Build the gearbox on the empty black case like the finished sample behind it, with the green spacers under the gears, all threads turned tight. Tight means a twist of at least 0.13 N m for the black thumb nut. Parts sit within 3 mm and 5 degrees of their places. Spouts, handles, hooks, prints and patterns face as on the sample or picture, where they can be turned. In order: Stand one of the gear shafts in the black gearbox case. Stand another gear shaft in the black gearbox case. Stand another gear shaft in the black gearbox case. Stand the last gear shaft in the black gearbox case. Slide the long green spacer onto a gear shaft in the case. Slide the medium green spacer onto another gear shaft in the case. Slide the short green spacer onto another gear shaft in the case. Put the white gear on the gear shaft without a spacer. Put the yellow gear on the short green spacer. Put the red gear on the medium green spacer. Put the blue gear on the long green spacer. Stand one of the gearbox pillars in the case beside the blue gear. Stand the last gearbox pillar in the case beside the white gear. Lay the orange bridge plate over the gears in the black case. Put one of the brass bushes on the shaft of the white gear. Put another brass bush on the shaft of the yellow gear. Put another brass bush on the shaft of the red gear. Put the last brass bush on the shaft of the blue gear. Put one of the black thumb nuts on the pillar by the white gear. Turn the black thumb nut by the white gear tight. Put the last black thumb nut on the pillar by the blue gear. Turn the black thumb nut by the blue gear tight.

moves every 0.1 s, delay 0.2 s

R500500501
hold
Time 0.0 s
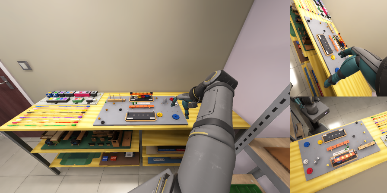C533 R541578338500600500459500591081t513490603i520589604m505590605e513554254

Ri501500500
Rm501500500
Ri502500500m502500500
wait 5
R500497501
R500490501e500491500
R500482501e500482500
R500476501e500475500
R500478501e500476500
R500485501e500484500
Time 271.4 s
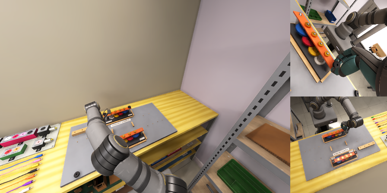C533 R448632334500600500564500423019t514524604i520555605m505555605e473576289

Rt500501500i500499500m500499500
Rt500499500i500501500m500501500
Rt500498500i500502500m500501500
Rt500498500i500502500m500502500
Rt500497500i500503500m500503500
Rt500497500i500503500m500504500
Ri500502500
Rt500498500
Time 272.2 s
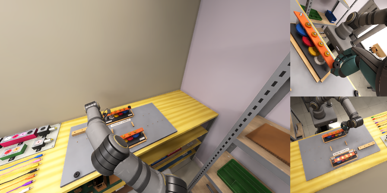C533 R448631334500600500565500424025t514521604i520558605m505558605e473576288

Ri500501500
R500499500499497500500t499498500
R500499500499489499500t499499500i500501500
R500499501499477499500i500501500m501501500
R501499501499463499500e491504479
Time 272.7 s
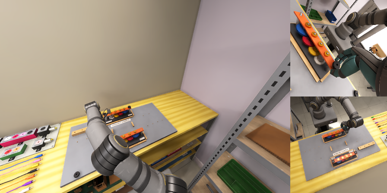C533 R448631333500600500566500425029t513519604i520560605m505560605e473576288

R501498501500452499500
R500498499500443499500
R500498500500438499500
R500498500500435498500
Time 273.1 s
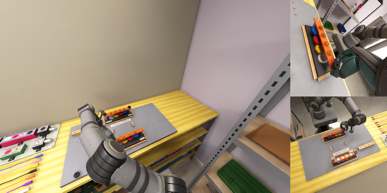C533 R448631334501600499592499461030t513518604i520561605m506561605e471576280

R501498500501435498500
R501499500501435498500
R501499500501435499500
R501499500501435499500e560463491
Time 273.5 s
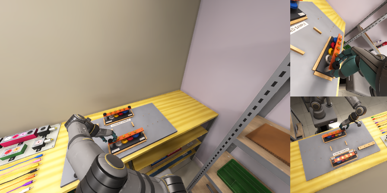C533 R448631334503600501594497535030t513518604i520561605m506561605e480567266

R501499500501435500500
R501500500500435500500
R501502500500435500500
R500503500499435500500e588491569
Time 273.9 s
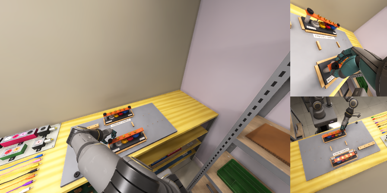C533 R448630334502600504542495590030t513518604i520561605m506561605e502554267

R500503500500436500500
R500500501500439501500
R500499501501446501500
R500500502500457501500
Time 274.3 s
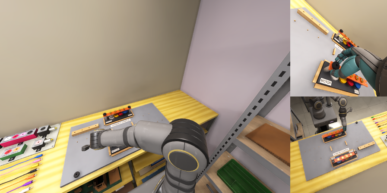C533 R448631333499600503467497594030t513518604i520561605m506561605e531554289

R501501502500470501500
R501501501500483500500
hold
hold
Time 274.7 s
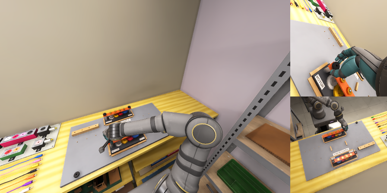C533 R448631333496600503426496567030t513518604i520561605m506561605e544561300

hold
R500499501
R500499501500499500500
R500499501500492500500
R500499500500482500500
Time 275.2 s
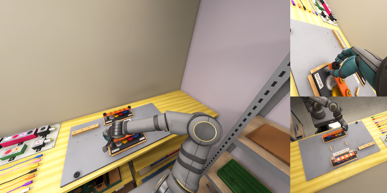C533 R448631333497600503424496564030t513518604i520561605m506561605e544562300

R500498501500467500500
R501498501500454500500
R501499502500442500500
R501500502500434500500
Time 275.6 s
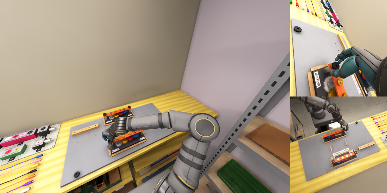C533 R448631333496600502407496537030t513518604i520561605m506561605e551573311

R500501501500429500500e475578553
R499501501500427500500
R499501500500426500500
R499500500500426500500e431525523
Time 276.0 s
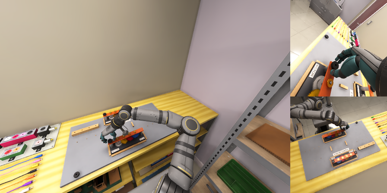C533 R448631333497600498414496449030t513518604i520561605m506561605e547600330

R500499500500426500500
R500500501500428500500e428497504
R500499501500434500500e438479494
R499498500501442500500e446466487
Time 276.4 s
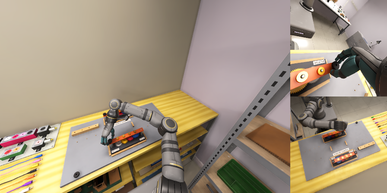C533 R448631333499600495473495404030t513518604i520561605m506561605e523606336

R499498499501447500500e454451477
R499499499501452500500e456440465
R500499500501456500500e456436453
R501497502501461501500e459444448
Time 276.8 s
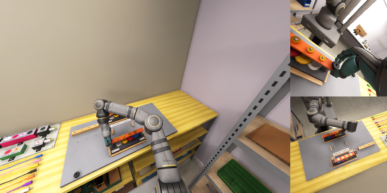C533 R447632333502600495539495408030t513518604i520561605m506561605e506591330

R502497503500467501500e466461454
R502497503500475501500e477477467
hold
hold
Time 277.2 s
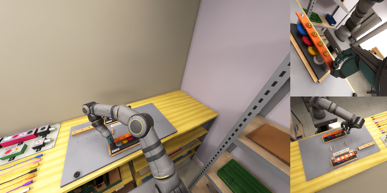C533 R447631333503600496573495432030t513518604i520561605m506561605e493576315

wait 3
R501500501
hold
R501501501500499500500
hold
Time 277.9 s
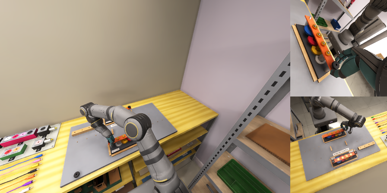C533 R448631333503600497576496435030t513518604i520561605m506561605e492575313

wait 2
Rt500502500i500498500m500498500
Rt500505500i500495500m500495500
hold
Rt500505500i500495500m500495500
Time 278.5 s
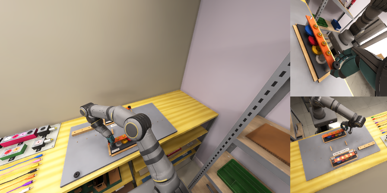C533 R448631333503600497577496436029t513519604i520560605m506560605e492575313

Rt500504500i500495500m500495500
Rt500504500i500501500m499500500
Rt500502499i500498499m499498499
Rt500506498i499496499m500496498
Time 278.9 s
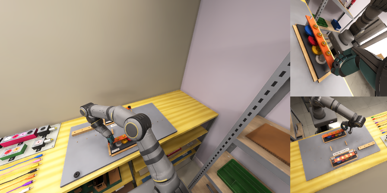C533 R448631333503600497577496436020t513524604i520556605m505556605e492575313

Rt501509497i499494498m500494497
Rm500494498e497497495
Rt500509497i499494498e494495490
Re492494487
Rt500509498e491495487
R500499501500505500500
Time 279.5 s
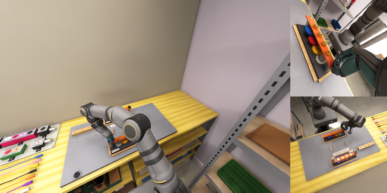C533 R448631333503600497577496436018t513525604i520555605m505555605e491574310

R501499501500513500500
R501499501500526500500
R502499501500539500500
R502499500500551500500
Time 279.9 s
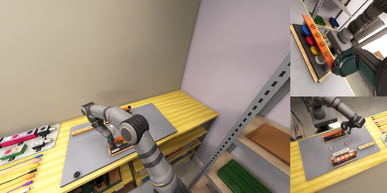C533 R448631334503600497563496423018t512525604i520555605m505555605e490573309

R502499500500561500500
R502499500500568500500
R501499500499571500500
R501499500499572501500
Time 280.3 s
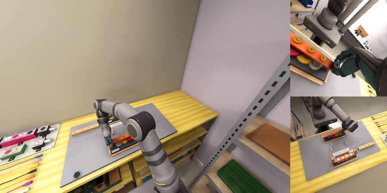C533 R448631333500600496507496400018t512524604i520554605m505555605e498568309

R501499500499572501500
R501499500500572500500
R501499500500572500500
R501499500500572500500
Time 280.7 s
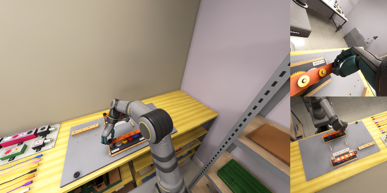C533 R448631333497600497429496430018t512524604i520554605m505555605e510557297

R501499500500572500500t502510497i499496499
R501499500500567500500
R500499500500559501500
R500500500500551501500
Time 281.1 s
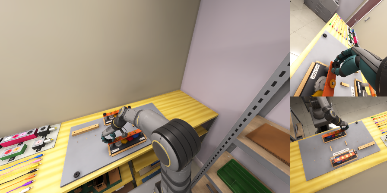C533 R448631333496600500400496507018t512525604i520554605m505555605e517551277

R500499501500547500500
R500499501500544500500
R499498501501542501500
R499498501500542501500
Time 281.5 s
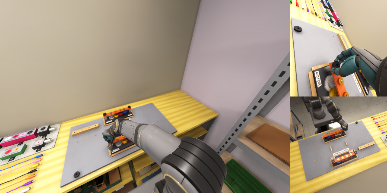C533 R448631333498600502425497566018t513525604i520555605m505555605e519551266

R499498500500547501500
R499499501500548500500
R499501501500535500500
R500502501500518500500
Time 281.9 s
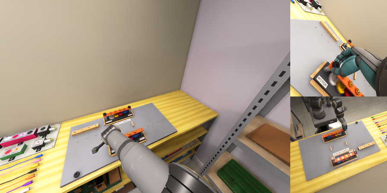C533 R448631333498600504463496593018t512525604i520555605m505555605e509555253

hold
hold
R500499501
hold
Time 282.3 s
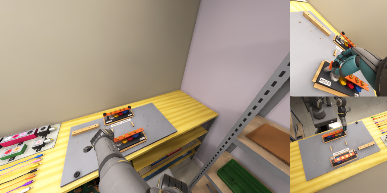C533 R448631333499600504478496597018t512524604i520555605m505555605e504557250

Re503498504
Re509494511
Re513491517
Re515490520
Re515491521
hold
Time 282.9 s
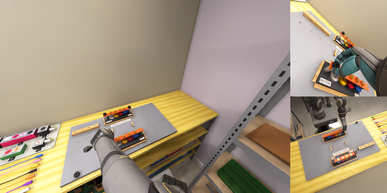C533 R448631333499600504478496597018t512524604i520555605m505555605e507555255

hold
hold
hold
R500499501500509500500
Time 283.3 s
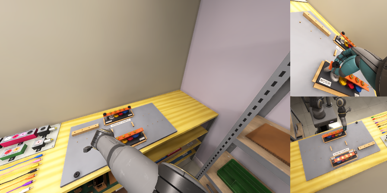C533 R448631333499600504478496597018t513524604i520555605m505555605e510553258

R500499501500519500500
R500498502500533500500
R500498502500544500500
R500499502500552500500
